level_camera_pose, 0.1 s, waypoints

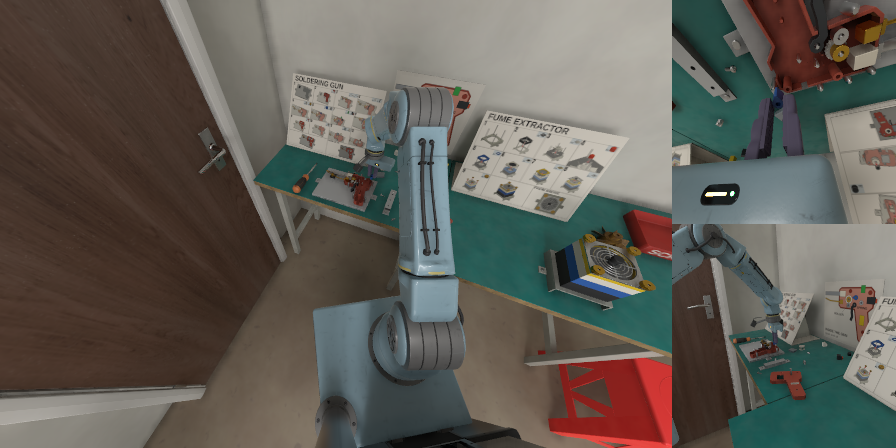R 140 614 676, 1 100 0, -86 1 51, 12. Head -9 55. Camera 688, 0 82 57, 100 0 0
R535653419501600500414501551012 E500500

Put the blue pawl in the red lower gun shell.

R532653420500600500445501583010 E496500
